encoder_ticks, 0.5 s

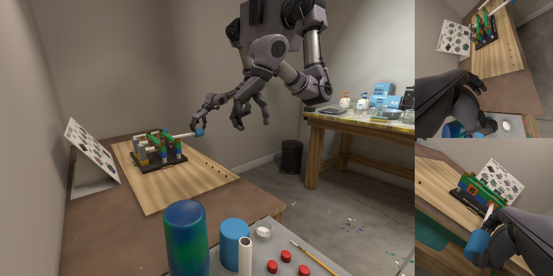R joints -35 6 112 2 -34 5, 294 -298 104, 12 0 -99, 99 -1 12, 49, tips 15 14 124, 23 79 125, 5 78 125, -12 43 56, -28 40 51. L joints 9 20 119 31 -103 -49, 450 343 298, 4 38 -93, -52 80 30, 65, tips 15 -7 125, 24 -86 125, 5 -87 125, -11 -40 66, -27 -37 60. Torso joints 796. Base. Camera 889 787 466, -49 -81 -32, -85 53 -5
1653,2118,3324,2070,1664,2101,49,15,14,124,23,79,125,5,78,125,-12,43,56,-28,40,51,2145,2278,3398,2401,878,1489,65,15,-7,125,24,-86,125,5,-87,125,-11,-40,66,-27,-37,60,796,0,0,2048

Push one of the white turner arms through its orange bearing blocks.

1731,2116,3304,2081,1593,2090,34,18,46,117,22,62,122,5,63,121,-12,43,56,-27,40,51,2145,2278,3399,2401,878,1489,65,15,-7,124,24,-86,126,5,-88,125,-11,-40,65,-27,-37,60,796,0,0,2048
